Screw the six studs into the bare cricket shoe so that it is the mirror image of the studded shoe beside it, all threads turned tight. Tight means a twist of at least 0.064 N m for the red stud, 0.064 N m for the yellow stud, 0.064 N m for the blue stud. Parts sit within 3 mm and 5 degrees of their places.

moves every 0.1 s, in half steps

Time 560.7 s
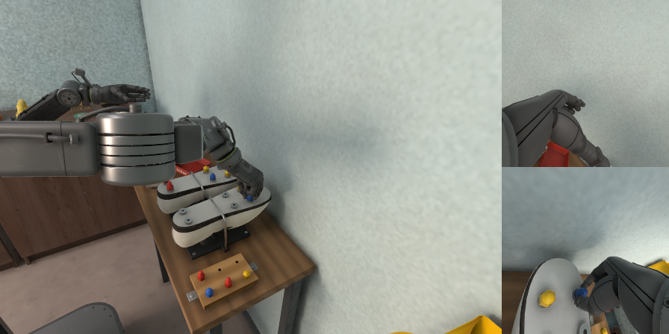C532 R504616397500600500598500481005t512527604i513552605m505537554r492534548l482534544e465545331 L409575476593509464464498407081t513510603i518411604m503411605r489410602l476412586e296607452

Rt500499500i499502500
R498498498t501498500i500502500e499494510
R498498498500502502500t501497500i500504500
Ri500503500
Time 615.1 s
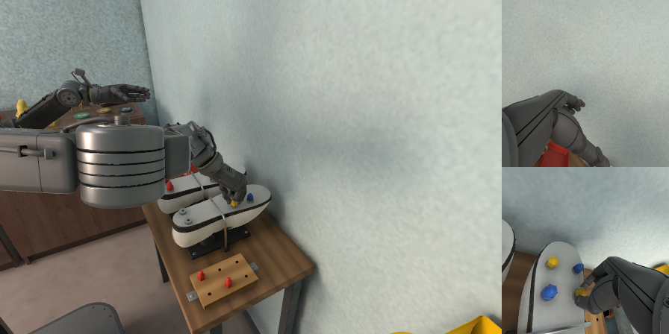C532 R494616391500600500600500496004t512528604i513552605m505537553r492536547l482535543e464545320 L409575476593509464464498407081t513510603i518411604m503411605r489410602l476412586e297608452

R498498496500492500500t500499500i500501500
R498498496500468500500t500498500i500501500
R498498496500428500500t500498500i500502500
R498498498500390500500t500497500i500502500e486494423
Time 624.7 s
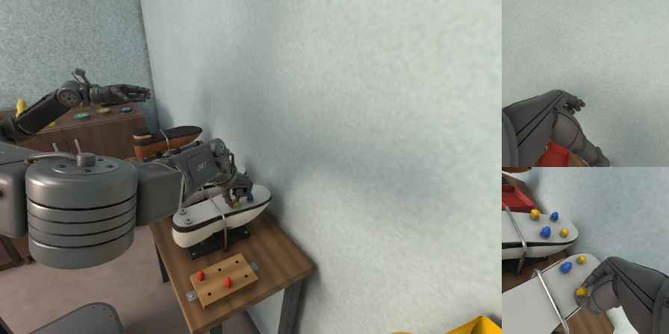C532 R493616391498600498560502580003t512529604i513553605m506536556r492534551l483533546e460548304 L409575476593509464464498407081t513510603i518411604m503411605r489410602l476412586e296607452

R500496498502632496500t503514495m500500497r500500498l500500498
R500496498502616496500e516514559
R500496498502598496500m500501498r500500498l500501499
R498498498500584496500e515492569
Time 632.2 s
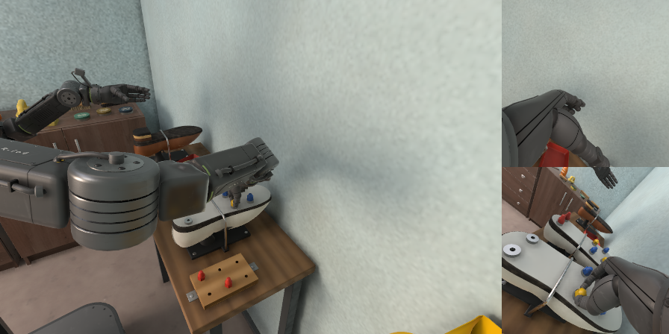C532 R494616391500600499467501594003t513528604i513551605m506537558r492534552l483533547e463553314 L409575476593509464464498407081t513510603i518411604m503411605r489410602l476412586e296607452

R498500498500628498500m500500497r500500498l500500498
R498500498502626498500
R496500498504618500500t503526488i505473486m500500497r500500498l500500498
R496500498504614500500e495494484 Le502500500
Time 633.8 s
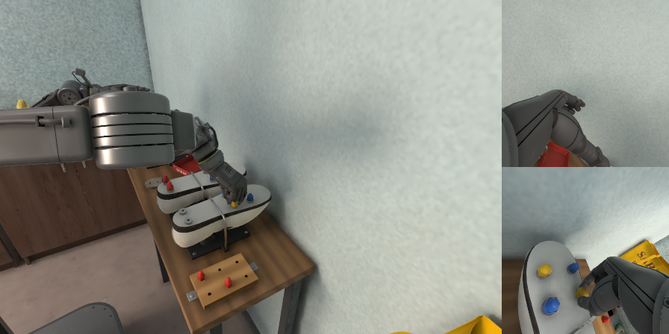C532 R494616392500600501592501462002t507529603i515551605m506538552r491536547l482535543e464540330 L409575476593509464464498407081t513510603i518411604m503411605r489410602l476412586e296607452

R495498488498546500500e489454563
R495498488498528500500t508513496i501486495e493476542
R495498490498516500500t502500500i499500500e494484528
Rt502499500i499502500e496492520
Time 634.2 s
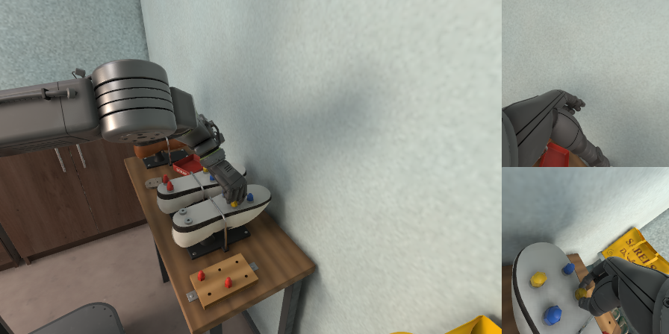C532 R494616391500600501585500447004t506528603i516552605m506538552r491536547l482535543e463534338 L409575476593509464464498407081t513510603i518411604m503411605r489410602l476412586e296607452

Rt502498500i499502500
Rt501498500i499501500
Rt500497500i500502500
Rt502492501i499507500m500499504r500499503l500499503
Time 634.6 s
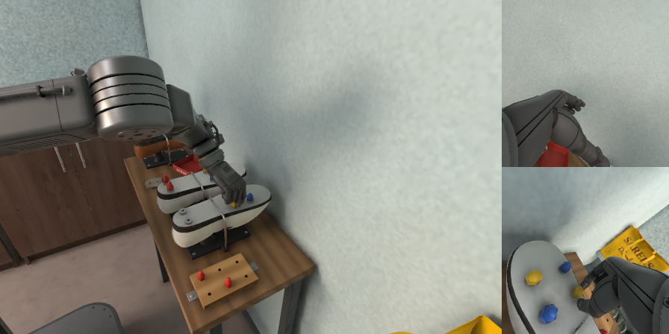C532 R493616390500600500584500446008t507526603i515555605m506538552r491536547l482535543e463533339 L409575475593509464464498407081t513510603i518411604m503411605r489410602l476412586e296607452

Rt503493501i498506500m500499505
Rt504494501i498504500m499500506r500498506l501498505
Rm499500505r500500504l500499503
R498484498t502499500m500500505r500500502l500500502e496484504
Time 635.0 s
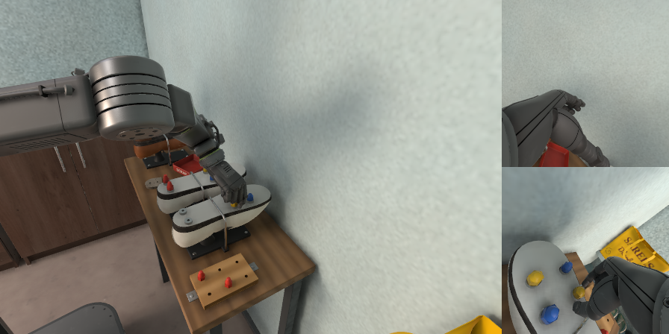C532 R493616390500600500584500446016t511519604i513560605m505537559r492534552l482533547e463533339 L409575476593509464464498407081t513510603i518411604m503411605r489410602l476412586e296607452

R498462498500498500500m500500502r500500502l500500501e490460503
R491440481500480500500t501500500m500500502r500499503l500500501e488440467
R476432448500450500500l500500501e489440405
R459444411500418500500l500500501e489464335
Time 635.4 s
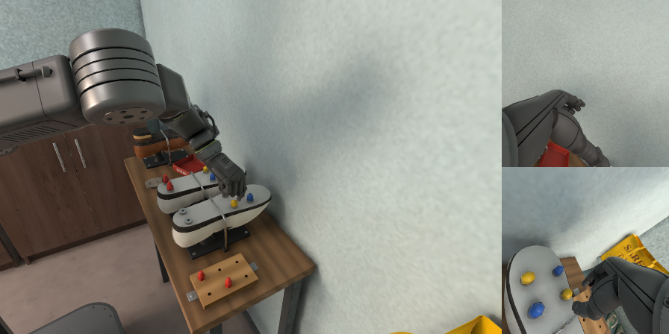C532 R493609388500600500589500454017t512519604i513560605m505537562r492534555l481533548e461525334 L409575476593509464464498407081t513510603i518411604m503411605r489410602l476412586e296607452

R445466381500394502500m500500501e477512274
R436494371500382502500l501499501e454578236
R432518372502378502500l501500501e417636225
R437546385502376500500l501500501e386658257
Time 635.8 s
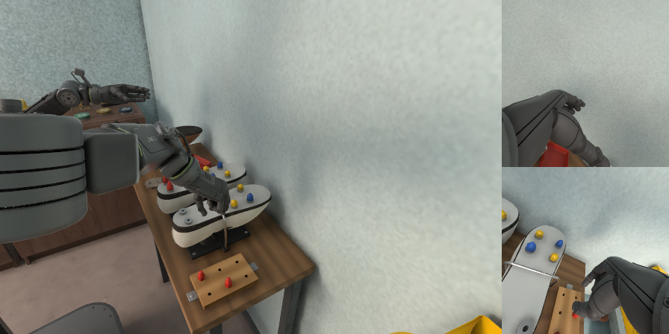C532 R482607367498600500598502522017t512519604i513560605m505536562r492533556l482533550e455532296 L409575475593509464464498407081t513510603i518411604m503411605r489410602l476412586e296607452

R447578402502376498500e376638314
R464604425500380496500e401594384
R478622450500390498500
R490616473502412498500
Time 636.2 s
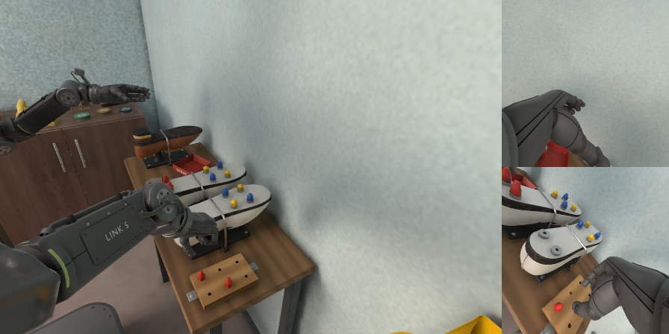C532 R476623355499600499564501577017t512519604i513560605m505537562r492533556l482533550e439550272 L409575475593509464464498407081t513510603i518411604m503411605r489410602l476412586e296607452

R497596486502444498500e517502517
R500564494502472498500e519500519
R498534496e511504513
R498512498500496500500e504502506
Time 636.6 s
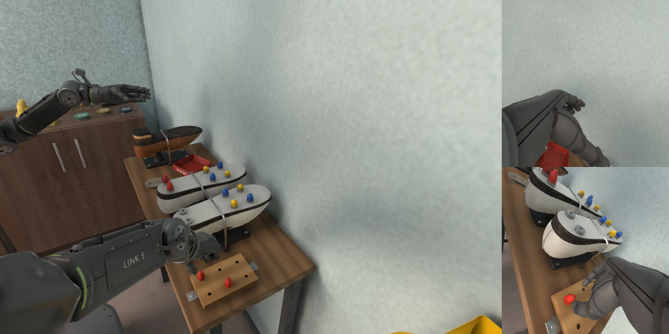C532 R476633354500600500549500587017t512519604i513560605m505537562r492533556l482533550e442551274 L409575475593509464464498407081t513510603i518411604m503411605r489410602l476412586e297608452

Re502502504
hold
hold
hold
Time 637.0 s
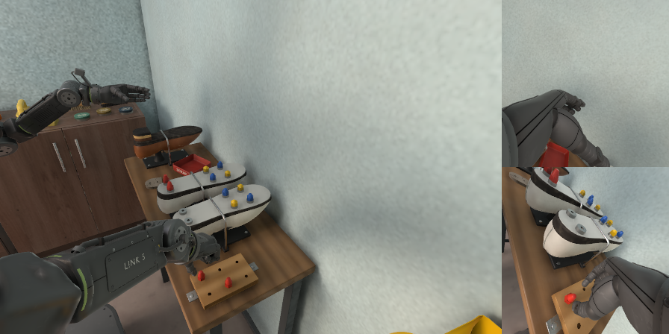C532 R476634354500600500549500587017t512519604i513560605m505537562r492533556l482533550e442551274 L409575475593509464464498407081t513510603i518411604m503411605r489410602l476412586e297608452

hold
R496514500500502500500
R496530500500504500500
R498542500
R498544500t500502500i499498500e518508523
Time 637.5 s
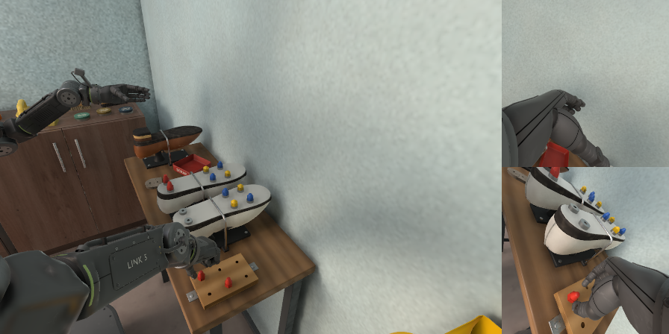C532 R476636354500600500550500587017t512519604i513560605m505537562r492533556l482533550e444551276 L409575475593509464464498407081t513510603i518411604m503411605r489410602l476412586e297608452

R498538500t501503500i500497500e515510519
R498528500t501507499i501493499m500500498r500500498l500500498e509512513
R498516500t500504500i500496500m500501500r500501500l500499500e505510508
R498508500500498500500t500503500i500496500m500500501e502506502
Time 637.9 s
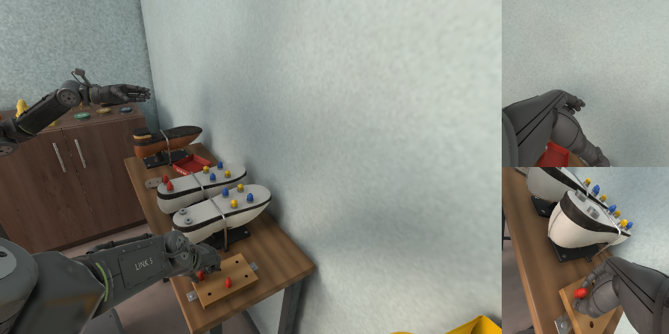C532 R476642354500600500550500587010t513523604i513555605m505537561r492533555l482533549e446552278 L409575475593509464464498407081t513510603i518411604m503411605r489410602l476412586e297608452

R498502500500496500500t499502501i499497501m500500501r500500501l500500501e500504500
R498498500500494498500t500503500i500496500e498502498
R498490500t500504500i500496500e494500494
R498480500500496500500i501495499e489500489
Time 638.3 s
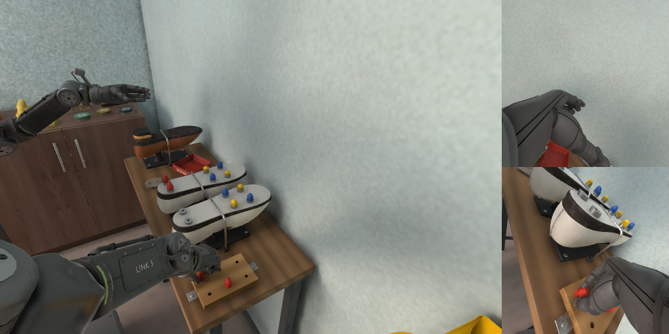C532 R476643354500600500548500588006t513526605i513553606m505537562r492534556l482533550e445553278 L409575475593509464464498407081t513510603i518411604m503411605r489410602l476412586e297608452

R498456500500490500500t500507498i501491497m500500498r500500498l500500499
R498434498498478500500t501509497i502490497m500500497l501500498
R498418498498456500500t501511497i502490497r500500497
R498412500500436500500m500500497l501500498
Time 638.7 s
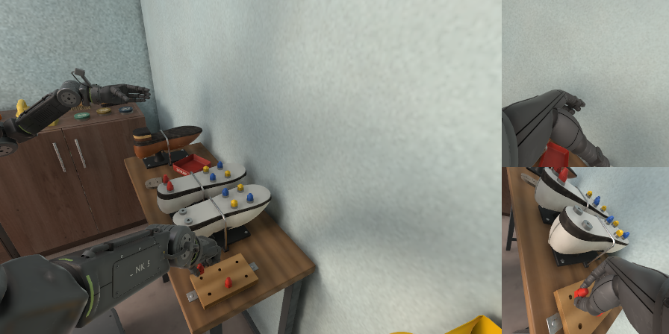C532 R476636354500600499542500591005t512526604i513551605m505537560r492534554l482533549e442552274 L409575475593509464464498407081t513510603i518411604m503411605r489410602l476412586e297608452

R496406504502416500500r500500498l500500498
R493398508502400500500t501509497m500500497r500500498l500500498
R489390517502386502500
R482390531502380502500m500500497r500500498l500500498
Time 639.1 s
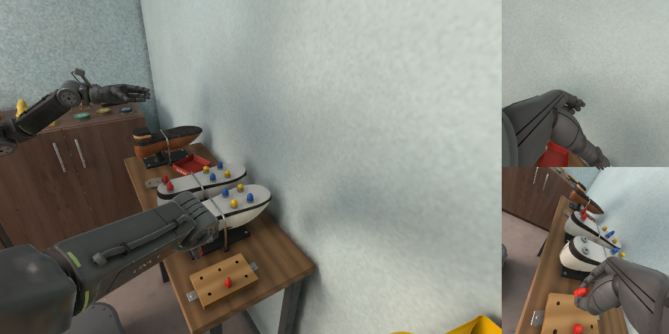C532 R476619354501600499491501600005t513527604i514551606m505537557r492533551l482533546e442550274 L409575475593509464464498407081t513510603i518411604m503411605r489410602l476412586e297608452

R474400548502376502500
R465422568502378502500m500500498r500500498l500501498
R458444583500378502500e581474623
R451468595500378502500t502510498m500501498r500501498e581474647
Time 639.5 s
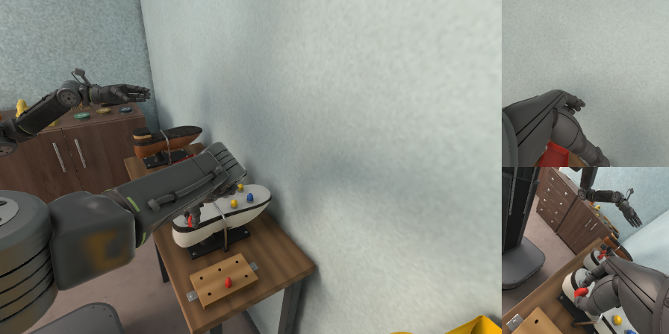C532 R471606364500600500431500572005t513527604i514551606m505537554r492533549l482534544e452546287 L409575475593509464464498407081t513510603i518411604m503411605r489410602l476412586e297608452

R446488600500384500500e570470656
R446506600500396500500e556466661
R451518589500420500500e537468641
R465524562500450500500r500501499l500501499
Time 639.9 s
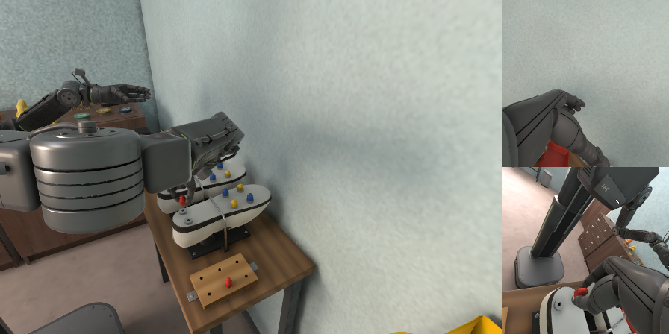C532 R464605380500600500402500521005t513527605i514551606m505538553r492534548l482534544e462541311 L409575476593509464464498407081t513510603i518411604m503411605r489410602l476412586e297608452

R479526533
hold
R498510500
hold
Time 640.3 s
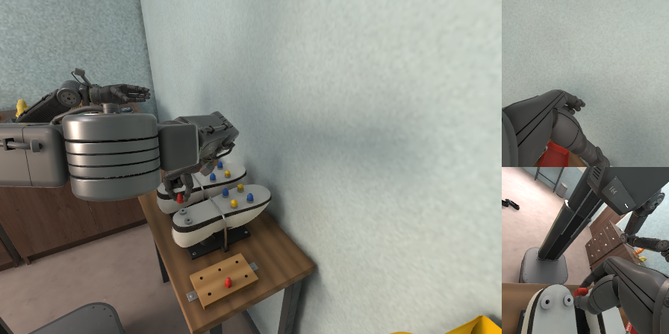C532 R461608384500600500401500510005t513527605i514551606m505538553r492535547l482535543e464541318 L409575476593509464464498407081t513510603i518411604m503411605r489410602l476412586e297608452

hold
R498500500
hold
hold
hold
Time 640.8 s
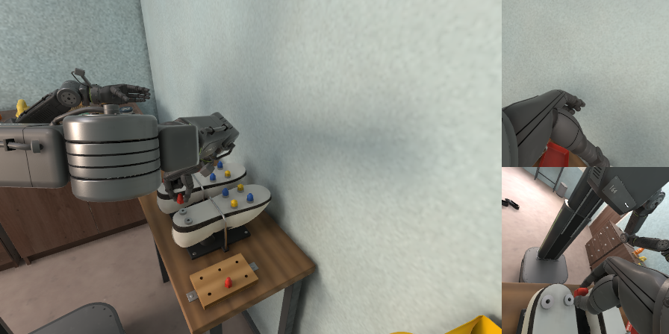C532 R461609384500600500401500511005t513527605i514551606m505538553r492535547l482535543e464541318 L409575476593509464464498407081t513510603i518411604m503411605r489410602l476412586e297608452

R500514500500498500500t502511496i501489496r499501499
R500526500t502512496i501488496
R500534502
R498530500
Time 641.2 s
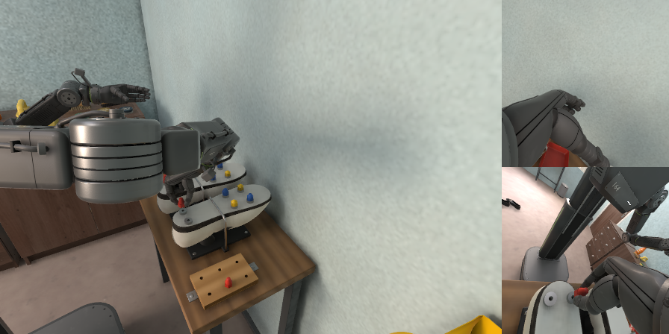C532 R461613384500600500400500510005t514527604i513551606m505538553r491536547l482535543e464543319 L409575476593509464464498407081t513510603i518411604m503411605r489410602l476412586e297608452

R498524500t501513496
R498518498500502498500i502487496
R498512498500506498500
R498506498500518498500
